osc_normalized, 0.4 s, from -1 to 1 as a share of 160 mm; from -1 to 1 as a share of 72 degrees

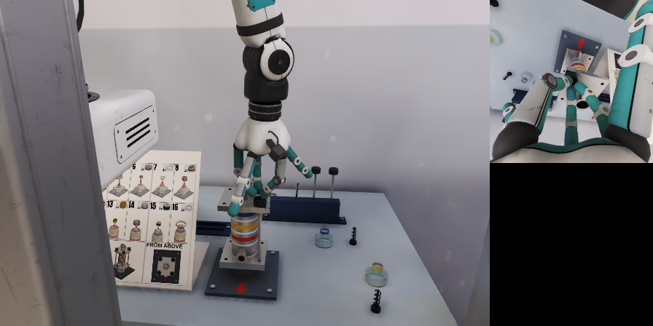R 341 -240 225, 6 5 -100, 60 80 8, 7, tips 0 -10 146, 111 -36 130, 8 10 148, -6 9 147, -112 -36 130. Base. Camera -326 -287 520, 94 11 -34, 11 -99 -1

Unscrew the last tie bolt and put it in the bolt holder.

[-0.003, 0.002, 0.002, 0.037, 0.040, -0.632, 0.94, 0.000, 0.000, 0.000, 0.000, 0.000, 0.000, -0.008, -0.003, -0.004, 0.000, 0.000, 0.000, 0.000, 0.000, 0.000, 0.000, 0.000, 0.000]
